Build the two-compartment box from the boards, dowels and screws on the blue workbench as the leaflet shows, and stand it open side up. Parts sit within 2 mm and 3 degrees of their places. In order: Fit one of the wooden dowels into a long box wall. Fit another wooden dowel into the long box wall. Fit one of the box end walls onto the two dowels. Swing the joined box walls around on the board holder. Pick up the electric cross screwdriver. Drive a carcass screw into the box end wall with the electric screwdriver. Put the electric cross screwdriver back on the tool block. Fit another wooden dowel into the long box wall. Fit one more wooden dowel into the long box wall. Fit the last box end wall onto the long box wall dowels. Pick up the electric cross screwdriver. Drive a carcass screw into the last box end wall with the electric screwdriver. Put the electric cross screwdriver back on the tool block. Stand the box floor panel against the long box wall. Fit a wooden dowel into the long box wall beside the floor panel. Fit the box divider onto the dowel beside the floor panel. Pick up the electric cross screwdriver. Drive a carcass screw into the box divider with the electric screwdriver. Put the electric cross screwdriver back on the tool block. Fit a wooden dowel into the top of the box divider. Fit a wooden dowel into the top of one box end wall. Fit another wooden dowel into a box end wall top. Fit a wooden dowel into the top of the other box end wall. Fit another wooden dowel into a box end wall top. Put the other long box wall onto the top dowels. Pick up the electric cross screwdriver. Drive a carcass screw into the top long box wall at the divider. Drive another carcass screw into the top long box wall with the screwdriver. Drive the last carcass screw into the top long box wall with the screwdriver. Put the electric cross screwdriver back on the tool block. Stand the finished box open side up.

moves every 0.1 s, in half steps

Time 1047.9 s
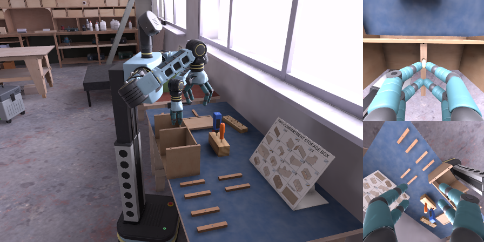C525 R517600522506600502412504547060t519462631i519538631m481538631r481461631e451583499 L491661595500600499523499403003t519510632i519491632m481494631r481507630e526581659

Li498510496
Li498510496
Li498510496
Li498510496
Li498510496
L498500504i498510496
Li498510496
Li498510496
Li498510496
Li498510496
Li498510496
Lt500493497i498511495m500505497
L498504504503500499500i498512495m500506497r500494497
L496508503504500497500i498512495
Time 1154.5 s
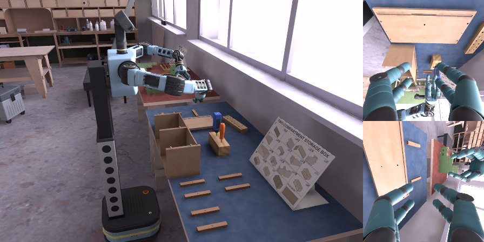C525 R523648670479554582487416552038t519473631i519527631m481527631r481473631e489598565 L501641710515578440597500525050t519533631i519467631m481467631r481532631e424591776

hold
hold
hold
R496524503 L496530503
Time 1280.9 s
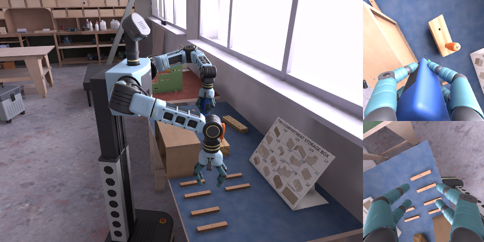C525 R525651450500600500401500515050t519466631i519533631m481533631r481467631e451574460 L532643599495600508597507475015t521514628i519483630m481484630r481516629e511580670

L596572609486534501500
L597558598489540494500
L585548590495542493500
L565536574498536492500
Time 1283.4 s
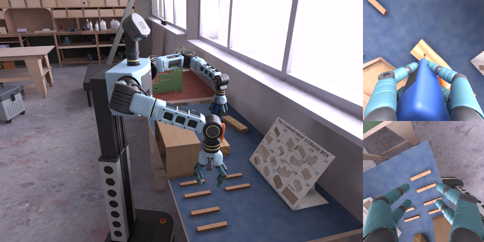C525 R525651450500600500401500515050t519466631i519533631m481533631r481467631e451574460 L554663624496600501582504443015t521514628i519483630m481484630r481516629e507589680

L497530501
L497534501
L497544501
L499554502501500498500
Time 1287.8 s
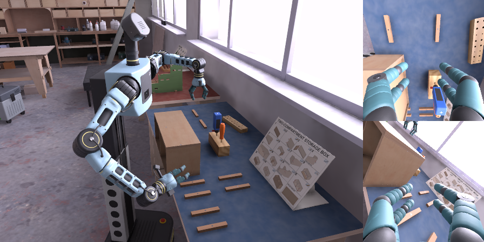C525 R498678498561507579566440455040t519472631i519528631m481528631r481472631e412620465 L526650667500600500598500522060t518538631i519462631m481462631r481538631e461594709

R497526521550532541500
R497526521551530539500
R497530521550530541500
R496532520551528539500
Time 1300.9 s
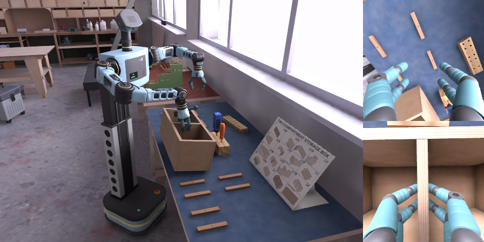C525 R504673598516599504525500403007t518488629i519511630m481511630r481488630e425606566 L527650717500600500598500482060t518538631i519462631m481462631r481538631e482594781

R488482500506500476500e465502476
R487480500505500473500e459504475
R487482500505500473500e458506477
R488480500506500476500e463502480
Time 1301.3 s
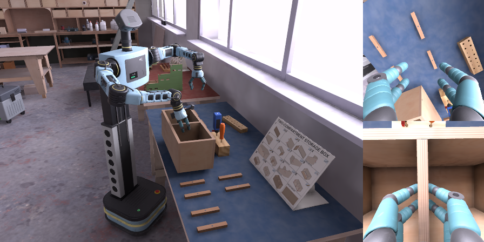C525 R504673597530595507525499403007t518488629i519511630m481511630r481488630e419607562 L527650717500600500598500482060t518538631i519462631m481462631r481538631e482594781

R490482501505500482500e475500487
Re488498493
Re495498497
Re500498500
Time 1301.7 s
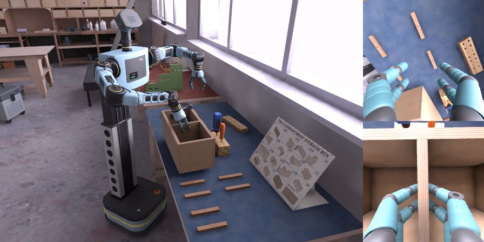C525 R504673597535593508525500403007t518488629i519511630m481511630r481488630e415608561 L527650717500600500598500482060t518538631i519462631m481462631r481538631e482594781

Re503494499
hold
R492482502499500497500
hold
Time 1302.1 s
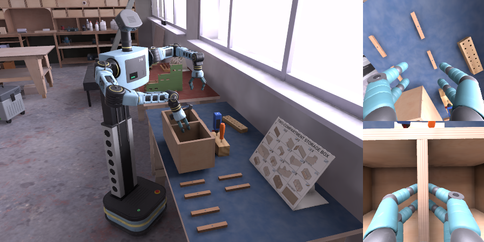C525 R503673598535593508525499403007t518488629i519511630m481511630r481488630e415608560 L527650717500600500598500482060t518538631i519462631m481462631r481538631e482595781

hold
hold
R493480501501500498500
hold
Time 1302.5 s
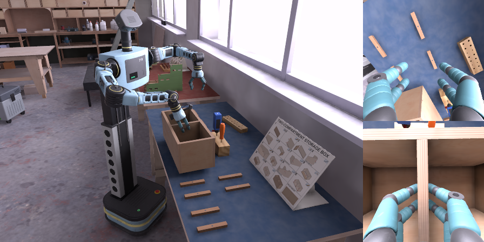C525 R504673598536593508525499403007t518488629i519511630m481511630r481488630e415608560 L527650717500600500598500482060t518538631i519462631m481462631r481538631e482595781

hold
hold
hold
R493492501499500502500
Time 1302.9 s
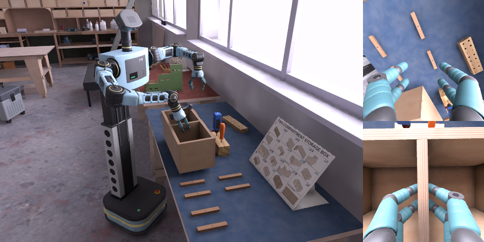C525 R504673598536593509525499403007t518488629i519511630m481511630r481488630e415608560 L527650717500600500598500482060t518538631i519462631m481462631r481538631e482595781

R495502502498500508500
R495508502e523502512
R494506503499500506500e519502511
R492500502e512502507
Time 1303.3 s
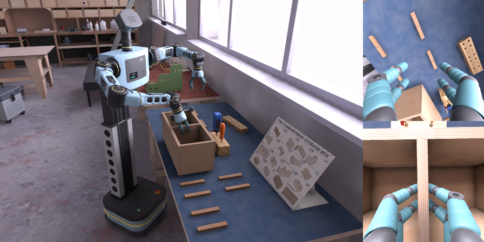C525 R504677597531595508525500403007t518488629i519511630m481511630r481488630e417609562 L527650717500600500598500482060t518538631i519462631m481462631r481538631e482594781

R492500502e507504504
R492500502e507504504
R493500501e507502504
R493500501e507502504
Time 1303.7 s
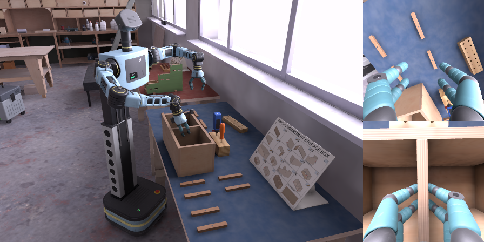C525 R504680598531595508525500403007t518488629i519511630m481511630r481488630e418610562 L527650717500600500598500482060t518538631i519462631m481462631r481538631e482595781

R493498501e505502503
R493494501e505502503
Re504500502
hold
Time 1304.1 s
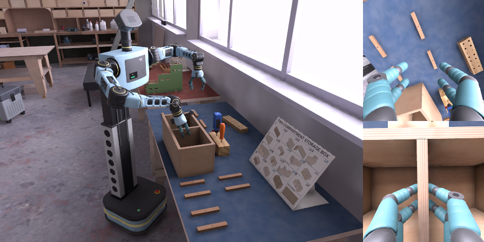C525 R504681598531595508525500403007t518488629i519511630m481511630r481488630e418611563 L527650717500600500598500482060t518538631i519462631m481462631r481538631e482594781

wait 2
R495498502t500533477i500456459m500456459r500545459
R494494503t500513494i500481490m500481490r500519490
Rt500499500i500501500m500501500r500499500
R495494502t500497500i500503500m500503500r500497500
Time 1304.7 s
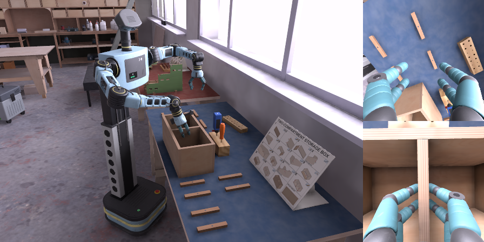C525 R504681598532594508525499403010t518487630i519513631m481513631r481487630e418611563 L527650717500600500598500482060t518538631i519462631m481462631r481538631e483594781

Rt500495500i500504500m500504500r500495500
R493494501t500485501i500514500m500514500r500485500
R486474497t500488501i500516499m500516499r500487500
R478446495t500492501i500510500m500510500e485470482
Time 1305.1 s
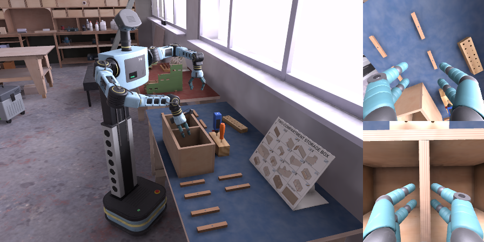C525 R503679598532595508525500403034t518475630i519525631m481525631r481476631e418610562 L527650717500600500598500482060t518538631i519462631m481462631r481538631e483594781

R469416490m500503500r500496500
R462396491
R460384490i500499500
R462380491
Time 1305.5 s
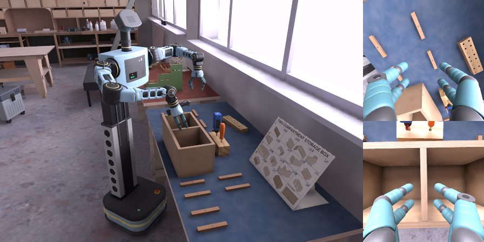C525 R498664597532594508524499403040t518472631i519529631m481528631r481472631e412604558 L527650717500600499598500482060t518538631i519462631m481462631r481538631e483595781

R470388493
R476402494
R481422497e489466494
R486444497e495472497 Le503498499
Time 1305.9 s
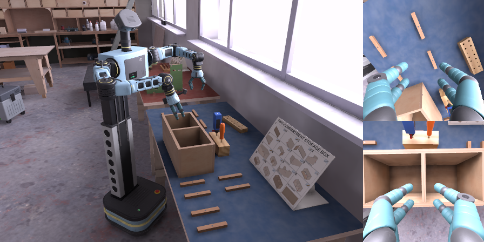C525 R494648596532594508525499403040t518472631i519528631m481528631r481472631e408597556 L527650717500600500598500482060t518538631i519462631m481462631r481538631e483594781

R489464499
hold
hold
hold
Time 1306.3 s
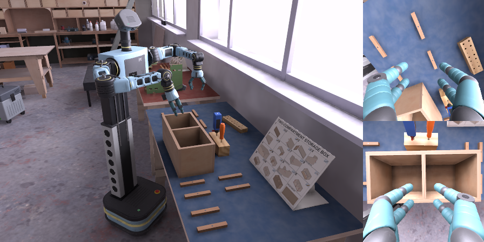C525 R493643596532595508525500403040t518472631i519528631m481528631r481472631e408595556 L527650717500600500598500482060t518538631i519462631m481462631r481538631e483594781

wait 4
R498500499
R499500497
hold
R499500497
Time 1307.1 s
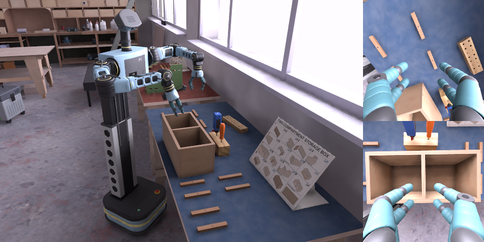C525 R493644595531595508525500403040t518472631i519528631m481528631r481472631e408595556 L527650717500600500598500482060t518538631i519462631m481462631r481538631e483594781

hold
hold
hold
hold
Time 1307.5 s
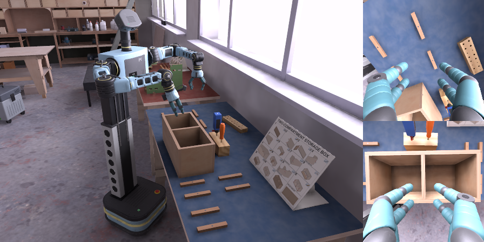C525 R494644595532595508525500403040t518472631i519528631m481528631r481472631e408595556 L527650717500600500598500482060t518538631i519462631m481462631r481538631e483594781

hold
hold
hold
hold
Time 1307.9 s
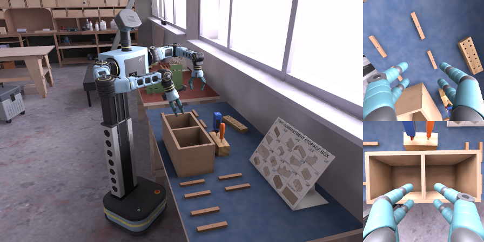C525 R494644595532595508525500403040t518472631i519528631m481528631r481472631e408595556 L527650717500600500598500482060t518538631i519462631m481462631r481538631e483594781

done
